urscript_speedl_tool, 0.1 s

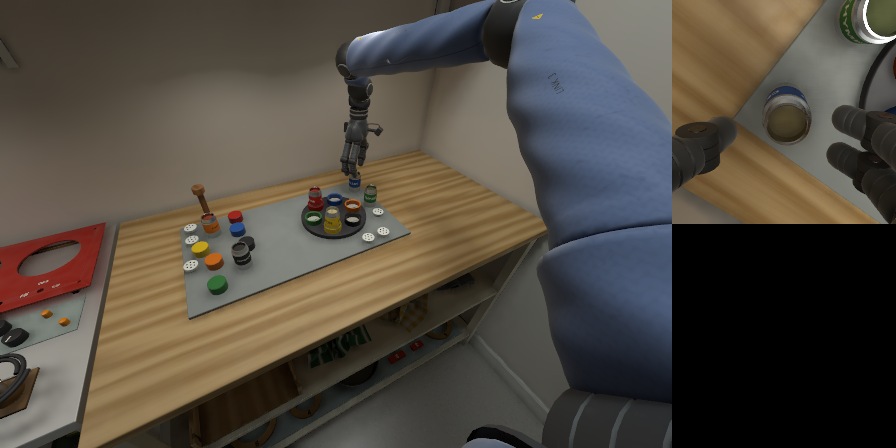R 73 463 887, 0 100 -1, -46 -1 -89, 68, tips 0 -46 177, 15 44 178, -15 44 178. Base. Camera 1433, 0 64 77, 100 0 0

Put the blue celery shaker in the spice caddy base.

speedl(in_tool([-0.006, 0.001, 0.074, 0.00, 0.00, 0.00]), a=5)
rq_move(148)
set_thumb([0.000, 0.040, 0.001])
set_index([0.000, -0.044, 0.000])
set_middle([0.000, -0.044, 0.000])
set_base([0.000, 0.000, 0.00])
